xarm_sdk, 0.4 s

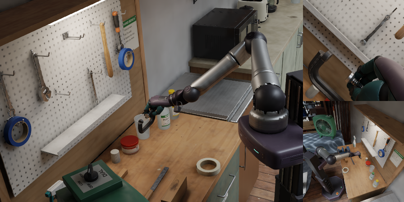R 416 -433 267, 39 -30 -87, 76 -44 49, 0, tips 17 55 118, 21 60 124, 5 43 121, -10 43 56, -22 42 51. Camera 785 1158 1213, -21 -86 -47, -96 28 -9
arm.set_servo_cartesian([415.8, -432.7, 267.2, 150.9, 3.2, 58.1])
arm.set_gripper_position(0)
arm.move_thumb(17.4, 55.0, 117.8)
arm.move_index(21.2, 59.5, 124.4)
arm.move_middle(5.4, 42.9, 120.7)
arm.move_ring(-10.2, 43.1, 56.0)
arm.move_little(-22.1, 42.1, 50.6)

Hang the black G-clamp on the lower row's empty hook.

arm.set_servo_cartesian([491.2, -381.1, 338.4, 136.7, -13.5, 34.9])
arm.move_thumb(20.8, 77.1, 103.2)
arm.move_index(20.3, 42.0, 116.9)
arm.move_middle(4.4, 32.7, 114.6)
arm.move_ring(-10.6, 42.7, 56.0)
arm.move_little(-21.5, 41.4, 51.1)
